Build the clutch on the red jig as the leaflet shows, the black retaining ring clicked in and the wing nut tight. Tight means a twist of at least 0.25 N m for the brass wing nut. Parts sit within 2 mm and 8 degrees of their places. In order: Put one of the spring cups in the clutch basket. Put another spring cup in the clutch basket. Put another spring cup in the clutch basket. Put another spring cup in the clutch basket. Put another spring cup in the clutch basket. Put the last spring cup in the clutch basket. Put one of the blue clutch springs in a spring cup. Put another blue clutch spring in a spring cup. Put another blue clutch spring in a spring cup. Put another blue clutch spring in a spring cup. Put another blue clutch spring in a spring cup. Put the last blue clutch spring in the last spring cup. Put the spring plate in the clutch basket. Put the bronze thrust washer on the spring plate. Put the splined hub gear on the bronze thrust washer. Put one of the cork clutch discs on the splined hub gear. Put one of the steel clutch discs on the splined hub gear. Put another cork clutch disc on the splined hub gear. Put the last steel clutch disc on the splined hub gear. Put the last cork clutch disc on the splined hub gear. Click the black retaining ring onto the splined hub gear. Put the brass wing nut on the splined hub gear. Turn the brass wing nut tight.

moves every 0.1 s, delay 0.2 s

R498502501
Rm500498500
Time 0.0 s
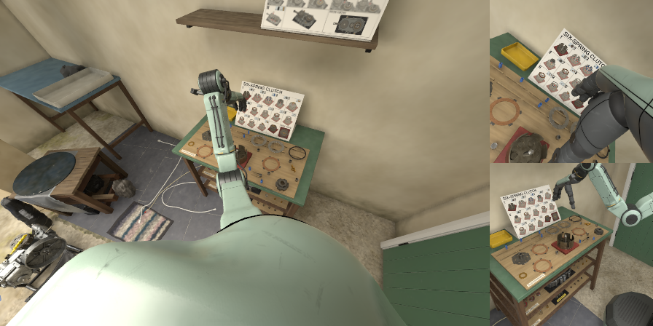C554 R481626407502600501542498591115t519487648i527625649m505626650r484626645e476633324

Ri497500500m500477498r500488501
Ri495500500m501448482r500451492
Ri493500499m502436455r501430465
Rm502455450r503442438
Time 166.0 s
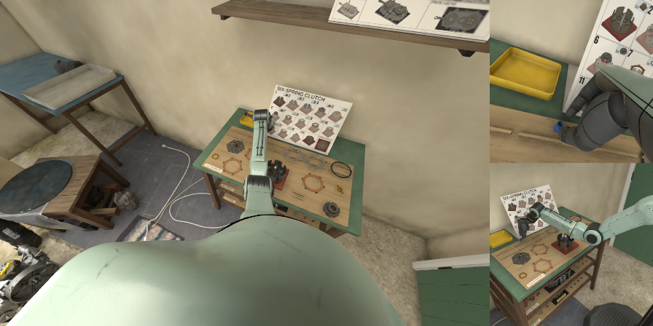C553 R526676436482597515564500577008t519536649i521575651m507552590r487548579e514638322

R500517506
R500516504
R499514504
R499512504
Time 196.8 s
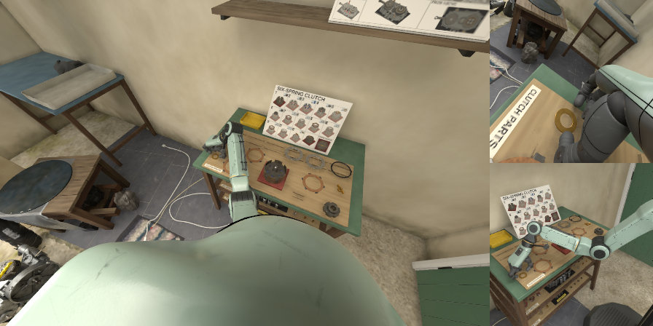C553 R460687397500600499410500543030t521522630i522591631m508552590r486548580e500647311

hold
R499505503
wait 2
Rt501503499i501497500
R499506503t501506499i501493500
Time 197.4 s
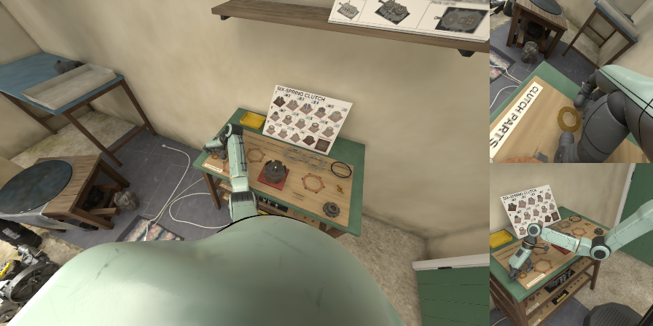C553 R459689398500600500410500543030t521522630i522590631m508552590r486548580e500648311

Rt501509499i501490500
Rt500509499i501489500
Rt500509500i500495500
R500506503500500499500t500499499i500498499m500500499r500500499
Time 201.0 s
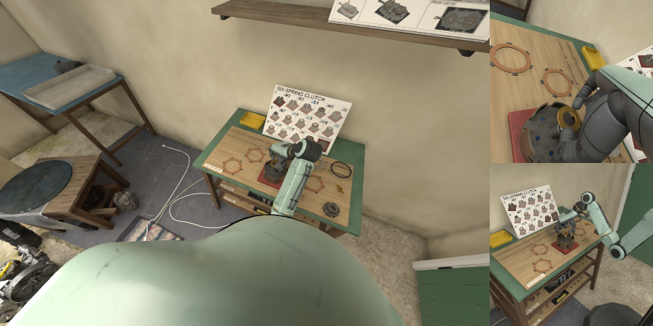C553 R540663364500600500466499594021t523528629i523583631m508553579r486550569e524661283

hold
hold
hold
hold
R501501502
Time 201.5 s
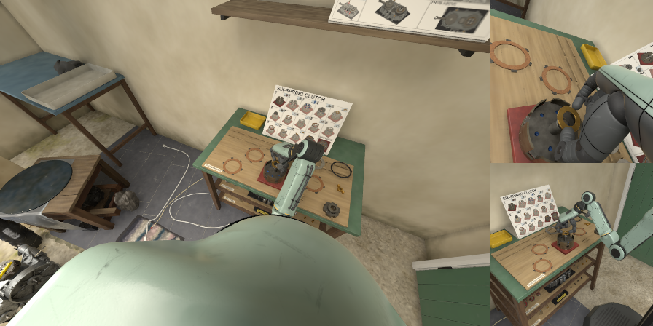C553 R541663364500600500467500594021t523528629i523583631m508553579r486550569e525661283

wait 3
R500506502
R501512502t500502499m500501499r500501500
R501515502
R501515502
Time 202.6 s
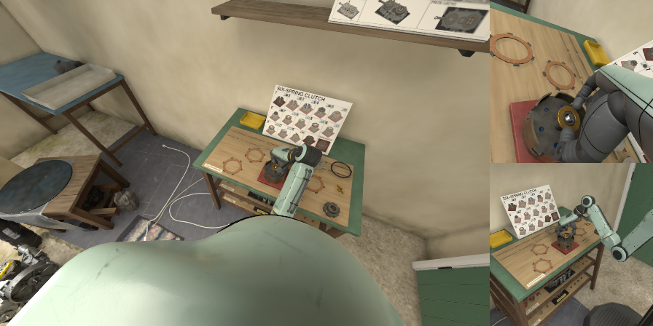C553 R542669364500600500467500594021t523528629i523583631m508554578r486551569e523662280

hold
hold
hold
Rt499501500i500497499
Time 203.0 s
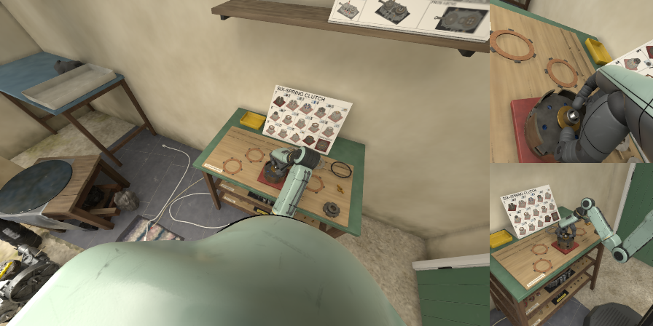C553 R542672364500600500467500594021t523528629i523583631m508554578r486551569e522662279

Rt500499500i500499500
Ri500501500
hold
Rt500498500i500503500m500500502r500499502
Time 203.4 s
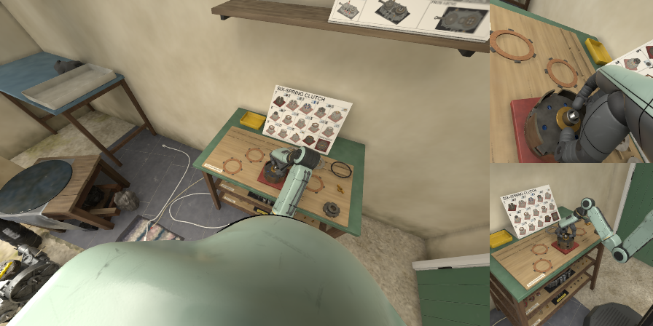C553 R542672364500600500467500594022t523528629i523583631m508554578r486551569e522662278

Rt499495500i499506500m500499506r500498505
Rt498493504i498508503m500500507r500498507
Rt499495503m500500507r500499506
Rt499498502i499502502m500499506r500499505
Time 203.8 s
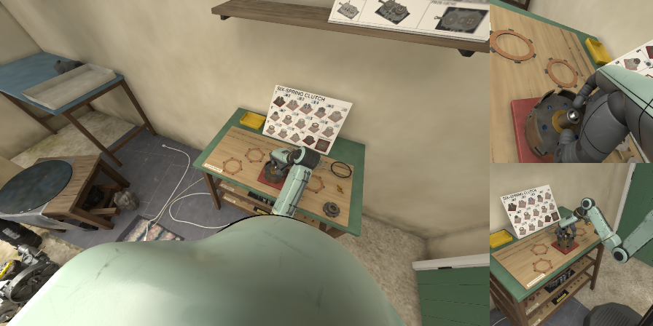C553 R542672364500600500467500594027t522524629i522588631m508553582r486549573e522662278

Rm500499504
R501501502r500500502
R501498502m500500501
R500494502
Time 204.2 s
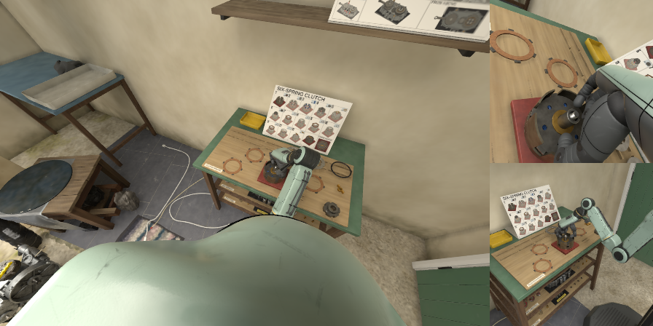C553 R542672364500600500467500594032t521520632i521592634m508552589r486548579e522662278

R500491502
R500489503
R500489503
R500492502
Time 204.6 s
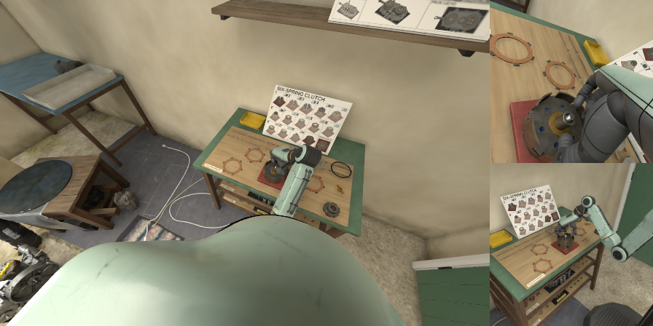C553 R542668363500600500467500594032t521520632i521592634m508552589r486549579e523662280

R500497502
hold
hold
hold
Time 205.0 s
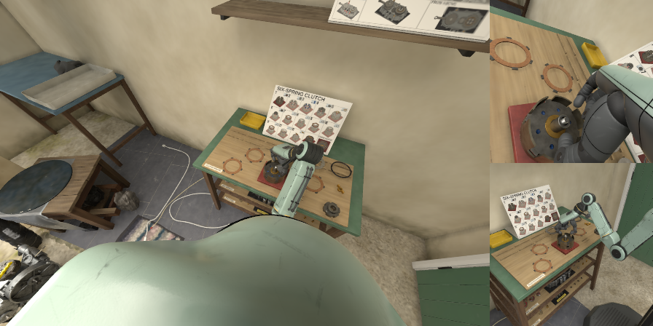C553 R542664363500600500467500594032t521520632i521592634m508552589r486549579e524661282

Rt500500501i500502502m500500501
Rt501494508i501509509m499501513
Rt502483515i503521515m498517540
Rt499473514i507527512m499543554
Rt498475507i507518506m501566543
Rt498484500i506506501m502553519
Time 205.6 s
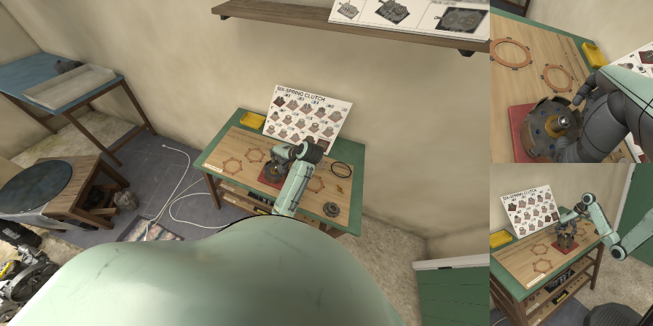C553 R542664363500600500467500594047t522513641i522604645m507554608r486549579e524661282

Ri504503499m502532502
Ri502504499
hold
hold
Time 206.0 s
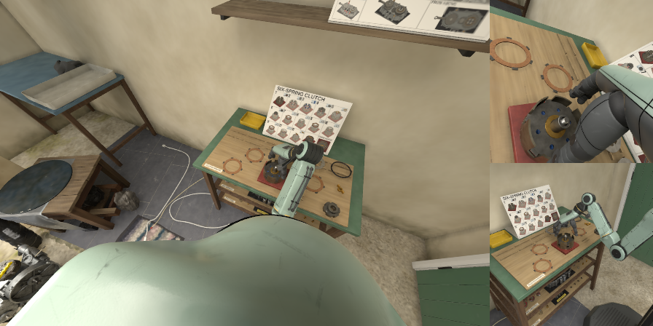C553 R542664363500600500467500594113t520488648i530619651m508621651r486549579e524661282

hold
hold
hold
R504496500500502500500t499509501i500497500m500496500
R509489496500505500500t499512501i500494500m500493500
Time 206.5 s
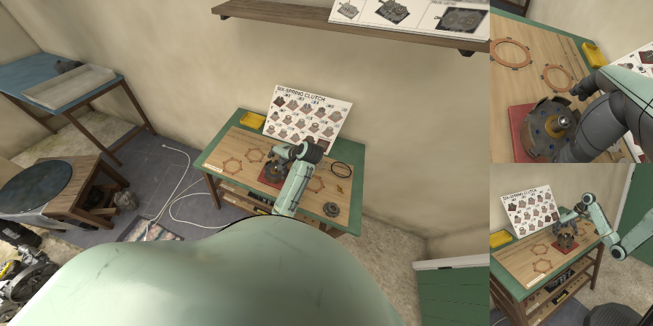C553 R542664363500600500467500594115t520487647i531624650m508626649r486549579e524661282

R516487490500508500500t500513501i500492500m500490500
R522488485500511500500t500511500i500492499m500489500
R527495481499515500500t500511500i500491499m500489500
R529501479499517500500t500511500i500490500m500489500
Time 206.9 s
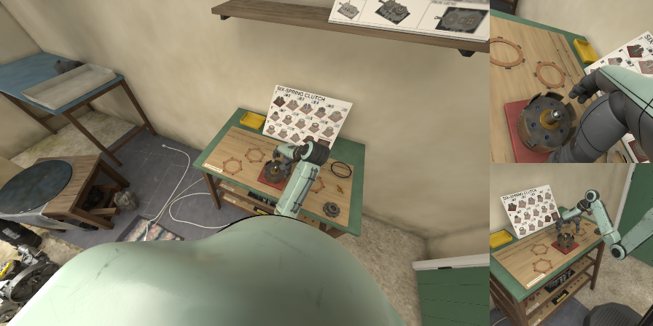C553 R547659359501600501476500597097t520500649i531615650m508617649r486549579e526661282

R529504479500517500500i500490500m500489500
R529504480500517500500t500506500i500490500m500489500
R528504481499518500500t500504500i500495500m500495500
R527504481499518500500t500504500i500495500m500495500
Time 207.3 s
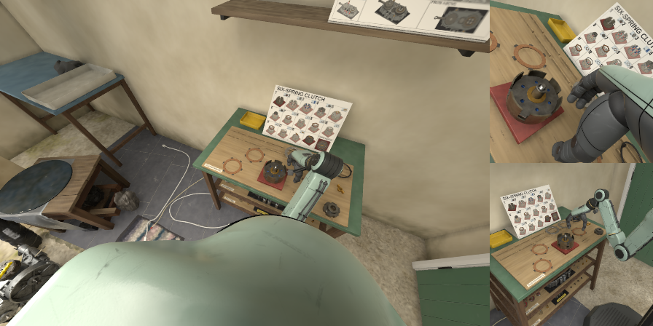C553 R560659349500600501501499600071t520512649i530603650m508602649r486549579e526662276

R527505481499517500500t500499500i500499500m500500501
R528506481499517499500t500510500i500494500m500495500r500500499
R528507481500518499500t500501500i500499500m500499500r500500501
R527509481500518499500t500504500i500497500m500497499r500500501
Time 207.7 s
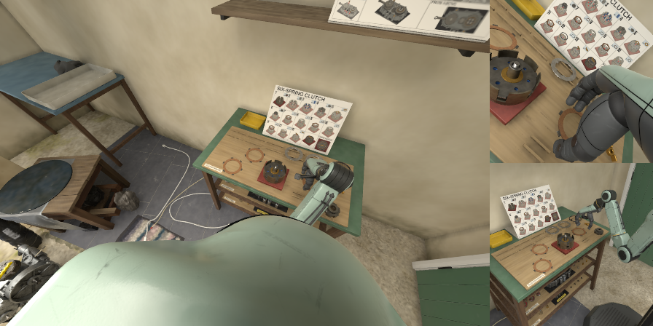C553 R572660339499600500528500596063t520515649i530597650m508597650r486549579e526664271

R527511480499517499500t500497500i501500500m500499500
R528512480499517500500
R529514480500518500500
R530517479500518499500m500501500
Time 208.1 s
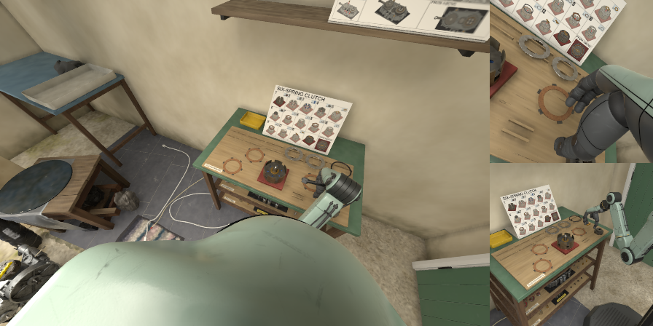C553 R584663330500600500553500585057t520519649i531595650m508594650r486549580e524665266

R529518479499516499500i499500500
R527517481499514499500
R522515485500512499500
R515513490500508500500
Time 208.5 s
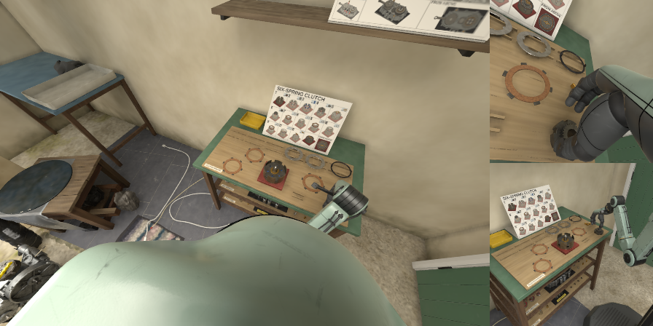C553 R597670320500600500573500568058t520517649i531595650m508595650r486549580e523666262

R508508496499504500500
R503504500
hold
hold
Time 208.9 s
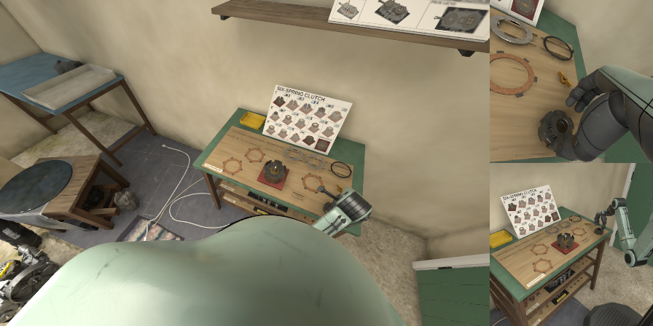C553 R602674315499600500580500560058t520517649i530595650m508595650r486549580e522666261

R500507502
R500512502500501500500
R500513502
R501512502
